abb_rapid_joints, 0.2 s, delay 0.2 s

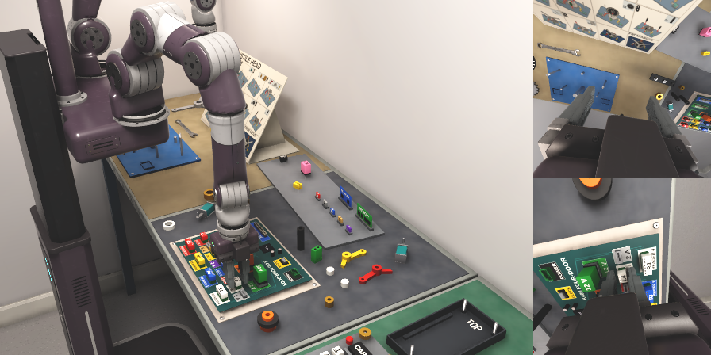R joints 76 46 43 91 28 0 -10, 134 -487 36, 0 0 -100, -100 7 0, 24. L joints -7 12 24 112 0 33 7, 387 146 289, 0 0 -100, 0 -100 0, 94. Torso joints 913. Base. Camera -301 -1407 846, 43 76 -48, 86 -51 -3
T_ROB_R: MoveAbsJ [76.0,46.2,43.1,91.1,28.0,-0.4,-10.1], vmax, fine, tool0;
T_ROB_R: g_MoveTo 23.7;
T_ROB_L: MoveAbsJ [-7.2,11.6,23.5,111.6,0.0,33.4,7.2], vmax, fine, tool0;
T_ROB_L: g_MoveTo 94.0;
Set_torso [913.1];
Set_base [0.0,0.0,0.0];

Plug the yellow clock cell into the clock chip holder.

T_ROB_R: MoveAbsJ [76.0,44.6,40.7,94.9,28.0,-0.3,-10.1], vmax, fine, tool0;
Set_base [0.1,0.0,0.0];
